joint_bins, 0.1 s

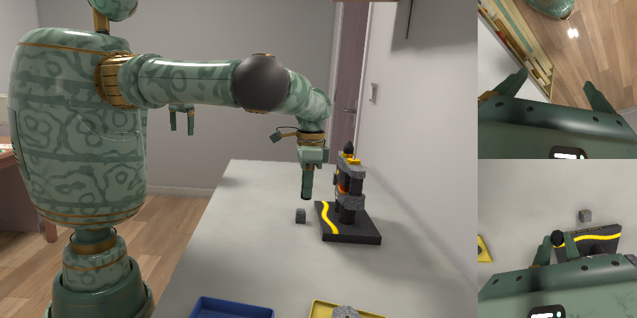R joints 106 72 -110 105 -119 93 -137, 443 -402 126, 1 -1 -100, 61 80 0, 25. L joints 103 56 -96 128 125 -105 114, 382 220 183, 0 0 -100, -15 99 0, 110. Torso joints 329. Base. Camera -141 -972 422, 53 80 -26, 84 -55 2

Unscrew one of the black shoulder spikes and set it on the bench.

118 127 127 129 126 115 137 44 128 128 128 128 128 128 128 255 128 128 128 128
